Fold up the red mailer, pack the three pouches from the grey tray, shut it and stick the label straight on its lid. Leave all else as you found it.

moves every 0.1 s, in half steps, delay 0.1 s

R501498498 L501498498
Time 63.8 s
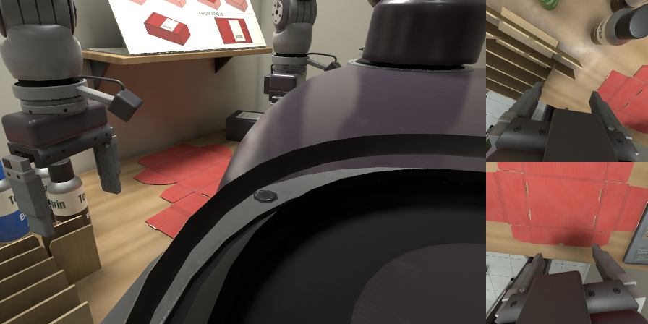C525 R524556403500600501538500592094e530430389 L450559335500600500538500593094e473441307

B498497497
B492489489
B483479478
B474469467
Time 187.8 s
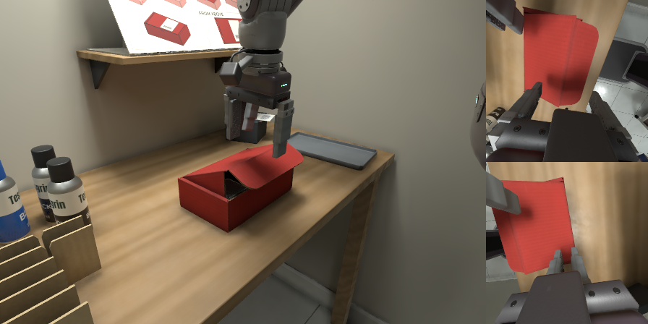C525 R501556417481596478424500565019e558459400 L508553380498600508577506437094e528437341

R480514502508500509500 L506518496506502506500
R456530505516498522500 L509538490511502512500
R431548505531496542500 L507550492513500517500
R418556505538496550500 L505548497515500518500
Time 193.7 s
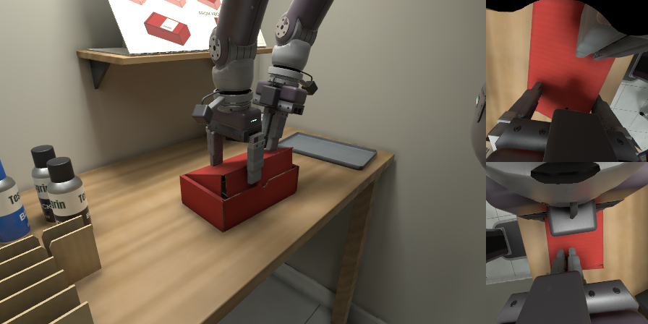C525 R514561401479596483424495565010e562450392 L499571387502600504574501432094e519456350

hold
R511504487495512496500
R520512477491520495503
R523518476493516496500 L507500492
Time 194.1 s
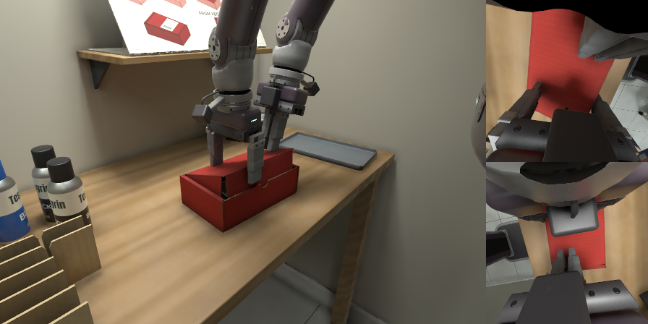C525 R515562400480596482428498569009e562450392 L499571387502600503574500432094e519456350

R519520481 L510494489
R511516487 L503480484
R506510494 L494470479
R503508497 L489468477
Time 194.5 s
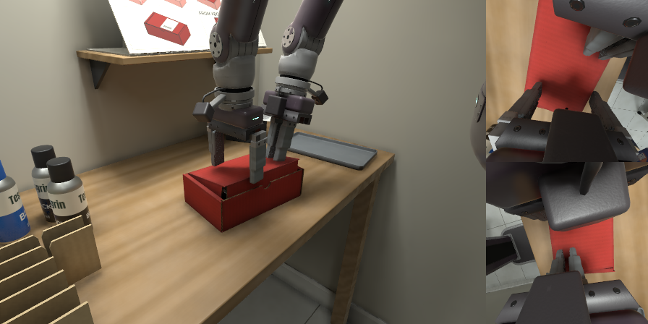C525 R518566397480596481431500573013e562451391 L499569384503600503574500433094e519454349

R503510497 L485468480
R503512497 L491480489
R503512497
R503514497 L501498498500500500500
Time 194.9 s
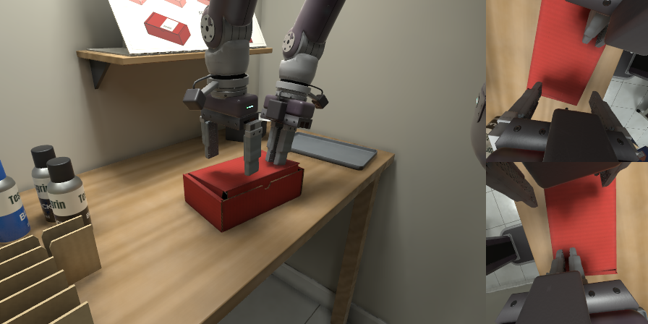C525 R519568397480596481431500573013e561453391 L497564381503600503574500433094e519449346

R503512497
R503508497
L503500499
hold
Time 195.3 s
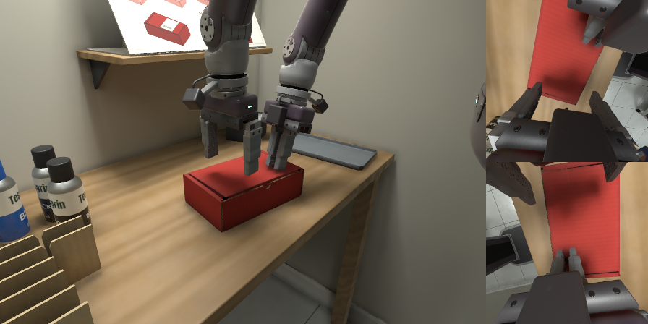C525 R519570397480596481431500572013e561454391 L497564381503600503574500433094e518449346

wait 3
R503506499
R503510499
R503514499
R503518499
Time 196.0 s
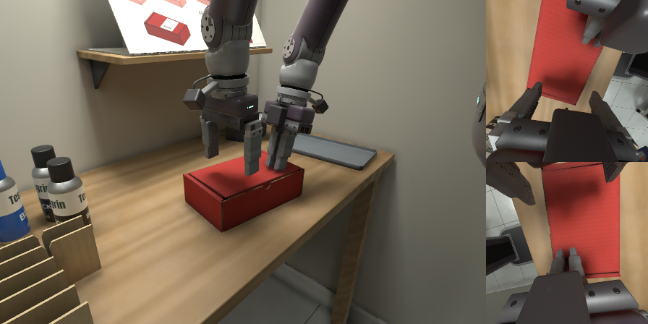C525 R519570396480596481431500572013e561455392 L497564381503600503574500433094e518449346

hold
R503518499
hold
hold
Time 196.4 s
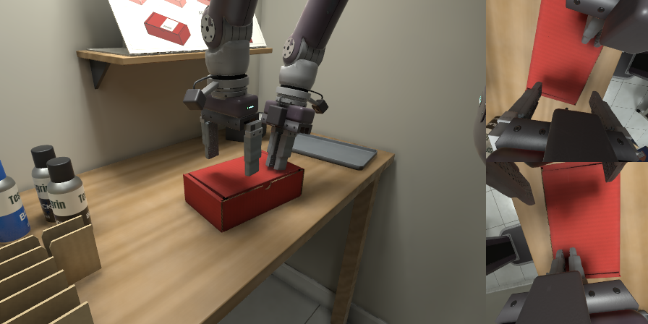C525 R519570397480596481431500572013e560455392 L497564381503600503574500433094e518449346

R503524499
R503528499
hold
hold
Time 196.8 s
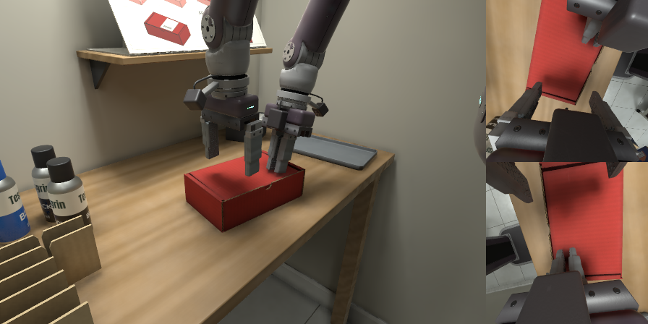C525 R519572397480596481431500572012e560457392 L497564381503600503574500433094e518449346

hold
hold
hold
R498496499 L483486480500500500488
R499474502497502501500 L464476457500500500462
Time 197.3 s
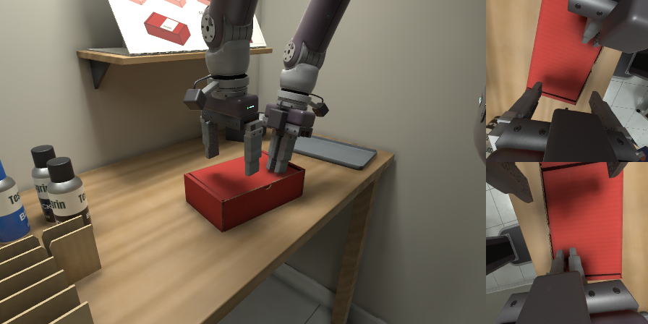C525 R519572397480596481431500573012e560456392 L497564381503600503574500433094e518449346

R502452520491516503500 L443482429
R510444541484534503505 L435496411500502500478
R514458574475554505500 L436502414
R518478599469568505504 L446504427499500502495
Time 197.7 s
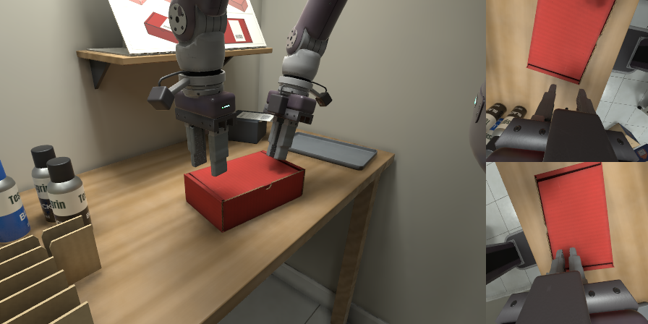C525 R520563403475594477445505583018e567450398 L484561366504600504574500432039e509445335

R517494607467576506500 L459504446
R517498602468578508504 L472502463
R513498595469578511500 L486500479
R512498590469578511504 L497500491
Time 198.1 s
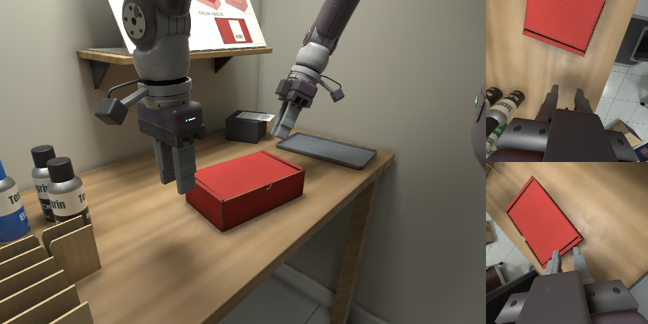C525 R523562423459587473489524596026e574454410 L477562356503600504574500432034e506445330

R510498590468578513500
R510496590467578517503
R509496589467578518500
R510498590467576518504
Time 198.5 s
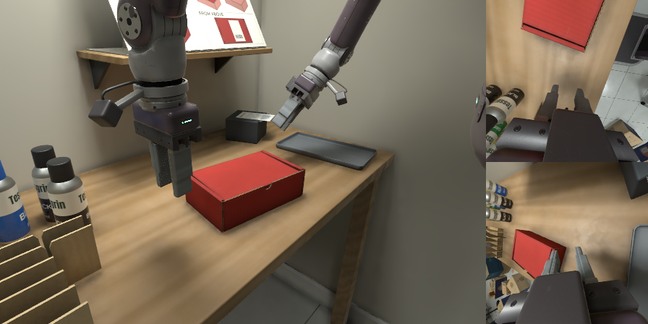C525 R525561442438576483537548579033e583460419 L476562355503600504574500432034e505445329

R514496593464574520500
R517496596463574522503
R519496601462572521500
R526496601462570519500
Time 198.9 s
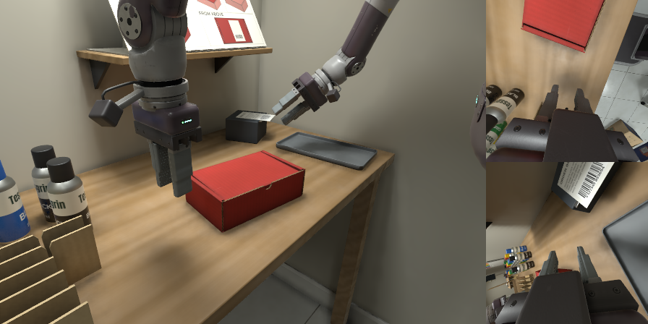C525 R527560463423564502561572534040e589467425 L476562355503600504574500432034e505445329

R527496591470558515500
R523496577478544510500
R517496556485528506500
R512498535491516503503
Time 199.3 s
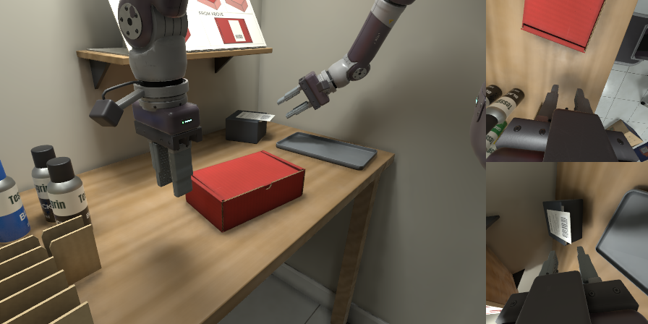C525 R533560482421558521557581490040e594473430 L476562355503600504574500432034e505445329

R505498516497508501500
hold
hold
R499498496500500500500
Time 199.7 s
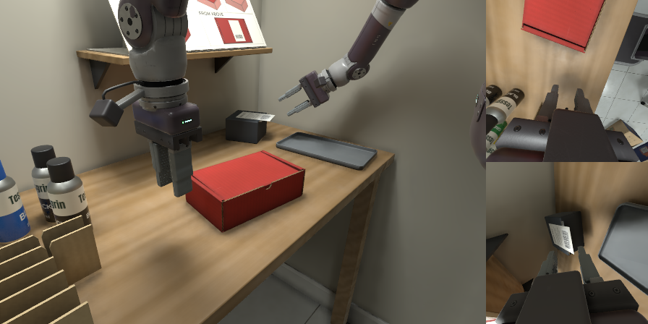C525 R534560488422557524555582483043e595474431 L476562355503600504574500432034e505445329

hold
R501498498
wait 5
R499496497 L499498497
hold
hold
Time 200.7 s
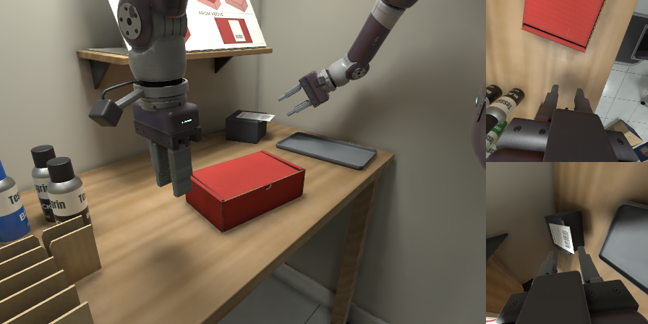C525 R534560488422557524555582482043e595474431 L476562355503600504574500432034e505445329

hold
R482512504500502500500
R463526511500504500500
R453534516
R453532516
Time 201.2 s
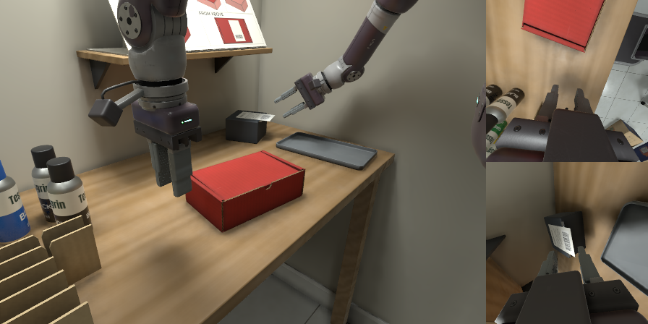C525 R530563489422558525554582482043e592478431 L476562355503600504574500432034e505445329

R460528512500502500500
R470518507502502501495
R484500503502502501500
R491486501500502500488
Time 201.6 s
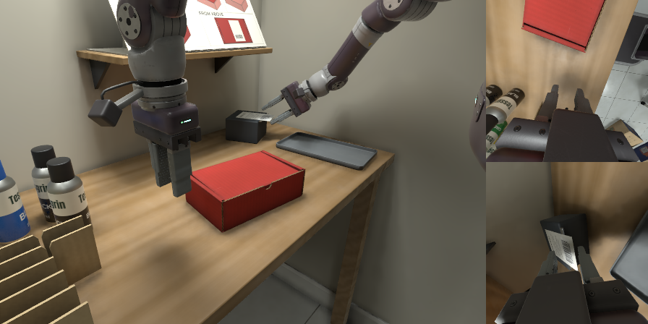C525 R521569492422558526554582481038e588489431 L476562355503600504574500432034e505445329

R498486499
R501488496502500501486
R503492497
R503496497500500500488
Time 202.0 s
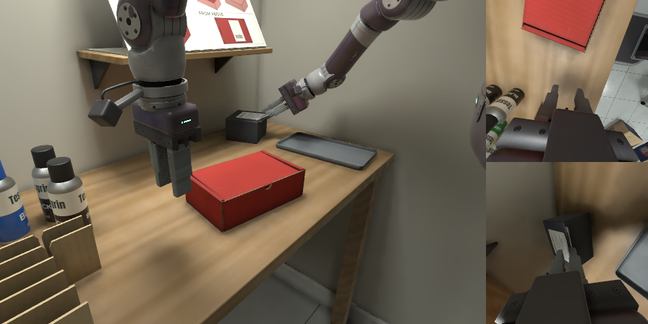C525 R520567492422557526554582481012e587487431 L476562355503600504574500432034e505445329

R505500497
R505500497500500500500
hold
R503496497
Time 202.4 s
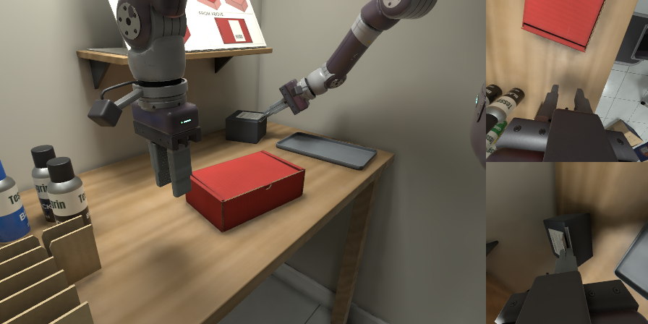C525 R521567492423557527554582482000e587487431 L476562355503600504574500432034e505445329

R498478499
R493454502
R493434502
R501424498
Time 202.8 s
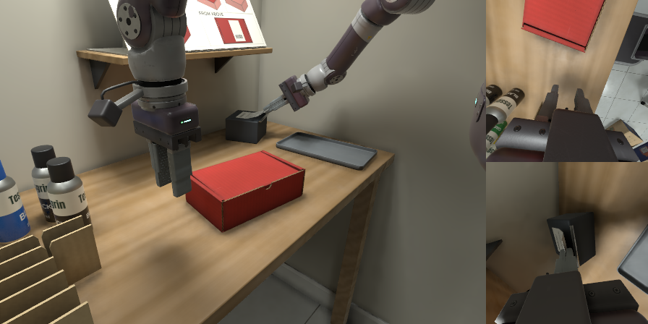C525 R520563493423558526554582481000e587483431 L476562355503600504574500432034e505445329

R513422494
R518426485498500499500
R504440457489496494500
R482454427478494484500
